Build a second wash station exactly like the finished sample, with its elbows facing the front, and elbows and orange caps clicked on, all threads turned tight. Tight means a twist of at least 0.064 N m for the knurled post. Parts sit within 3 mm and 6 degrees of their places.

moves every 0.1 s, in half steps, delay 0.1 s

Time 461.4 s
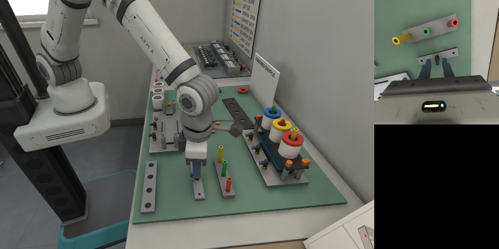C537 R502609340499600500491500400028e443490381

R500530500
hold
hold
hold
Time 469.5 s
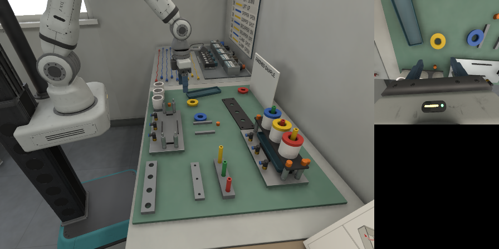C537 R494596447500600499525499403070e428470432

R567516582502492499500
R565514579502492499500
R555512566500492500500
R540508548500494500500
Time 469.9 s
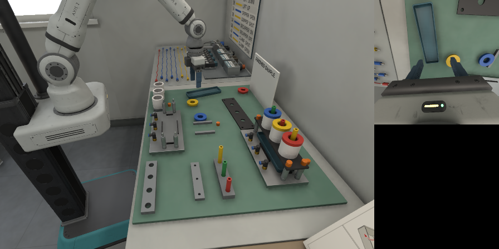C537 R507600464500600500530500405070e439478441

R521504527
hold
R501500502502500499500
hold
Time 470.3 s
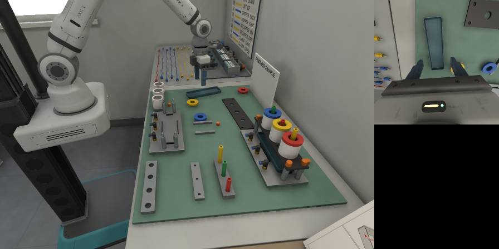C537 R511601469500600500532500405070e444482444

hold
hold
R502518503
R507536505500498500500
R507556505
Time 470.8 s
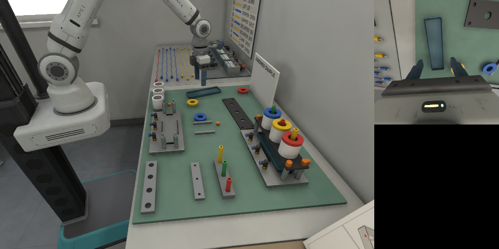C537 R511601469501600500532500405070e444482444

R501562502
R497556500
R500540500
R500520500
